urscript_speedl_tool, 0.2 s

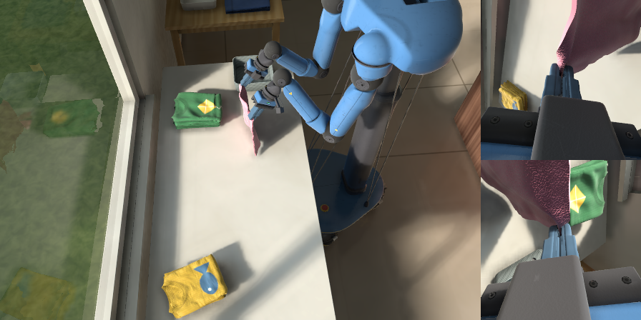R -50 1412 1386, -58 82 -2, -82 -58 -2, 4. L -15 1405 1183, -55 82 -17, 77 58 28, 6. Base. Camera 1676, -4 83 56, 100 5 0

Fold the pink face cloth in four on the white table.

speedl(in_tool([0.106, 0.103, -0.079, -0.30, 0.08, -0.15]), a=5) # right
rq_move(255) # right
speedl(in_tool([-0.109, -0.136, -0.051, 0.28, 0.19, 0.25]), a=5) # left
rq_move(236) # left
set_base([0.000, 0.000, 0.00])
